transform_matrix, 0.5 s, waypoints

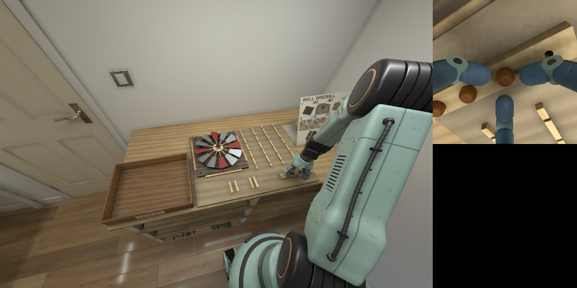R 329 -288 870, 0 0 -100, 86 51 0, 30, tips 0 -23 132, 20 12 133, -20 11 133. Base. Head -12 50. Camera 45 194 1561, 63 -13 -77, -21 -98 0
matrix: -0.506 0.863 0.000 0.329 0.863 0.506 -0.003 -0.288 -0.003 -0.001 -1.000 0.870; gripper: 0.030; thumb: 0.000 -0.023 0.132; index: 0.020 0.012 0.133; middle: -0.020 0.011 0.133
base: 0.000 0.000 0.000
head: -0.209 0.873

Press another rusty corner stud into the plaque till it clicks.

matrix: -0.506 0.863 0.002 0.329 0.863 0.506 -0.005 -0.288 -0.005 -0.001 -1.000 0.865; gripper: 0.020; thumb: 0.000 -0.018 0.133; index: 0.016 0.009 0.133; middle: -0.015 0.009 0.133
